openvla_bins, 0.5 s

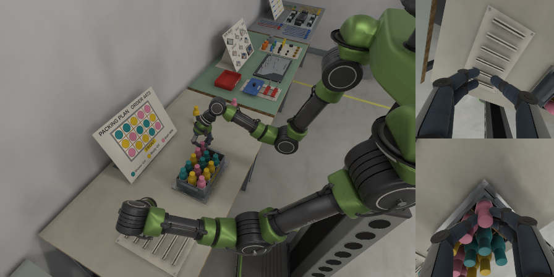R -27 29 1228, -2 68 73, 91 -28 29, 15, tips 0 -18 144, 12 16 145, -12 12 146. L -203 316 865, -5 70 72, 12 -71 70, 19, tips 0 19 145, 12 -17 147, -12 -18 147. Base. Camera 1018, 4 -70 -71

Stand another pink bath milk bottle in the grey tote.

128 128 128 128 128 128 44 128 116 131 128 138 130 128 141 132 128 128 128 128 128 128 39 128 128 128 128 128 128 128 128 128 128 128 128
